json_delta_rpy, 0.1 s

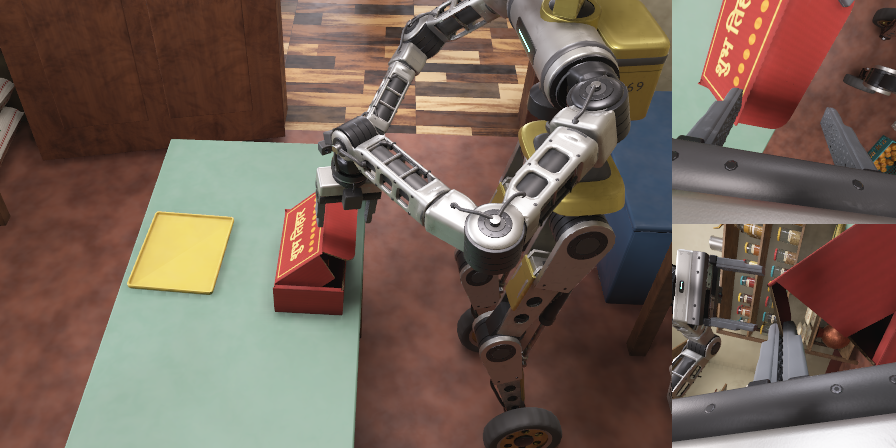R 436 54 148, 29 95 9, 43 -5 -90, 2. L 456 175 207, 7 -13 -99, -99 -10 -6, 80. Base. Camera 542 1165 1190, -5 -70 -71, -100 8 -1

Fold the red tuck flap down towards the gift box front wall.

{"right": {"position": {"x": 1.8, "y": -0.2, "z": -2.7}, "rotation": {"roll": -0.7, "pitch": -4.2, "yaw": 0.0}, "grip": 0.00}, "left": {"position": {"x": 6.7, "y": -17.8, "z": -8.7}, "rotation": {"roll": 2.3, "pitch": 1.8, "yaw": -3.7}}}
